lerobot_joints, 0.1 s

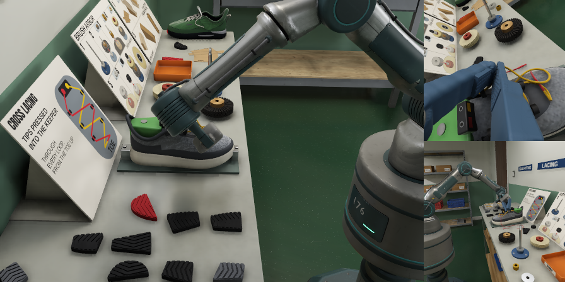R joints 6 45 85 -58 84 -3, 575 -266 975, -34 -81 -48, -52 59 -62, 0. Torso joints 118. Base. Camera 849 650 1502, -29 -79 -54, -94 34 2
{"j1.pos": 6.0, "j2.pos": 44.8, "j3.pos": 84.6, "j4.pos": -57.6, "j5.pos": 83.7, "j6.pos": -2.9, "grip.pos": 0, "t1.pos": 118.3, "forward.pos": 0.0, "left.pos": 0.0, "turn_left.pos": 0.0}

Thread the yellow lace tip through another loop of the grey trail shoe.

{"j1.pos": 6.7, "j2.pos": 43.1, "j3.pos": 85.9, "j4.pos": -56.0, "j5.pos": 80.0, "j6.pos": 0.3, "grip.pos": 0, "t1.pos": 118.4, "forward.pos": 0.0, "left.pos": 0.0, "turn_left.pos": 0.0}
